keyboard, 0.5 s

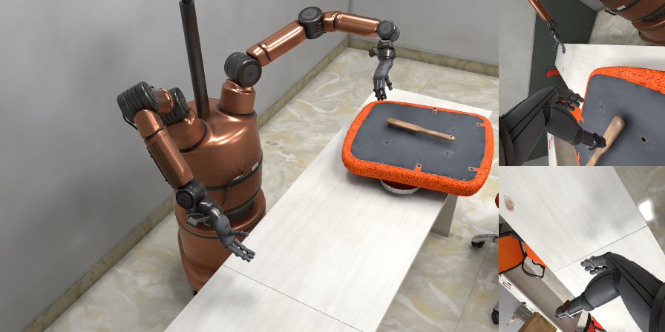R -87 1065 986, 83 -3 -55, 1 100 -3, 81, tips 12 -7 104, 18 86 105, 3 87 105, -10 87 102. L 418 988 1631, 29 93 -24, 63 0 78, 70, tips 12 2 105, 17 -80 105, 3 -80 105, -11 -81 102. Camera 1241, -5 62 78, 100 7 0

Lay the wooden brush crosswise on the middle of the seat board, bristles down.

esc
